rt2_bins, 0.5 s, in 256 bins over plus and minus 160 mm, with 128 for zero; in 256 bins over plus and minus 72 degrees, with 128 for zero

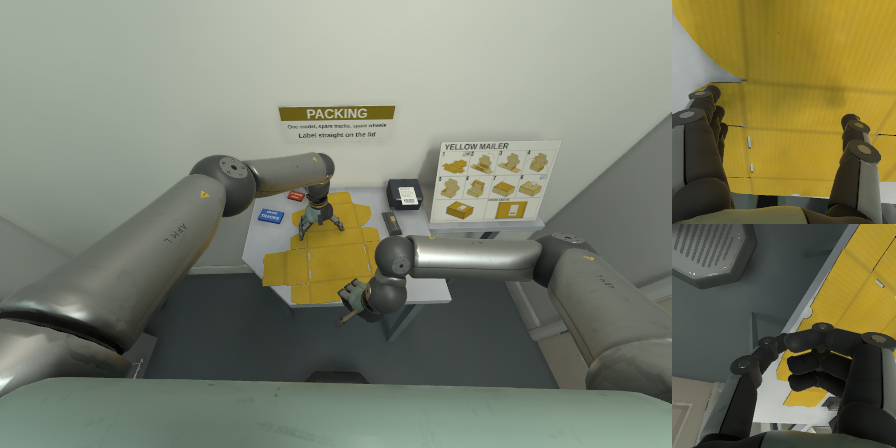R 350 -56 888, 19 15 -97, 75 61 24, 0, tips 0 0 145, 23 11 108, 0 11 108, -23 11 108. L 644 66 845, 1 -1 -100, 14 -99 1, 126, tips 0 76 145, 23 -74 147, 0 -74 147, -23 -74 147. Base. Head 1 53. Camera 131 1 1563, 60 1 -80, 2 -100 0

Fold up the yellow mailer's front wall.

0 128 132 91 127 129 126 255 128 128 128 128 128 128 128 128 128 128 128 128 128 128 128 128 128 128 0 128 128 128 128 128 128 128 128 128 128 128 128 128 128 128 128 128
